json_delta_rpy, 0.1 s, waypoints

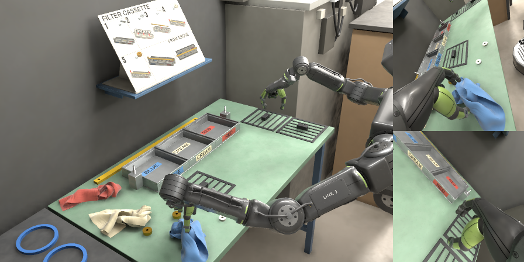R 560 -303 145, 0 0 -100, 99 16 0, 60, tips 15 9 124, 24 84 125, 6 84 125, -10 40 66, -21 39 60. L 522 475 99, 1 0 -100, -40 92 0, 66, tips 15 -6 124, 24 -87 125, 6 -87 125, -10 -40 66, -21 -39 59. Base. Camera -14 1237 915, 48 -74 -48, -85 -52 -5

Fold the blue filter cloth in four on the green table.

{"right": {"position": {"x": 0.2, "y": -0.2, "z": 0.2}, "rotation": {"roll": 0.1, "pitch": 0.1, "yaw": -0.6}, "grip": 0.63, "thumb": {"thumb_x": 0.1, "thumb_y": -0.3, "thumb_z": 0.0}, "index": {"index_x": 0.0, "index_y": 0.2, "index_z": 0.0}, "middle": {"middle_x": 0.0, "middle_y": 0.2, "middle_z": 0.0}, "ring": {"ring_x": -0.1, "ring_y": 0.1, "ring_z": -0.6}, "little": {"little_x": -0.6, "little_y": -0.2, "little_z": 0.0}}, "left": {"position": {"x": -16.7, "y": 26.5, "z": -5.1}, "rotation": {"roll": 0.0, "pitch": 0.3, "yaw": 0.7}, "grip": 0.64, "thumb": {"thumb_x": 0.0, "thumb_y": -3.9, "thumb_z": 0.0}, "index": {"index_x": 0.0, "index_y": 1.7, "index_z": 0.0}, "middle": {"middle_x": 0.0, "middle_y": 2.8, "middle_z": 0.0}, "ring": {"ring_x": -0.1, "ring_y": 0.1, "ring_z": -1.3}, "little": {"little_x": 0.3, "little_y": -0.4, "little_z": -0.1}}}
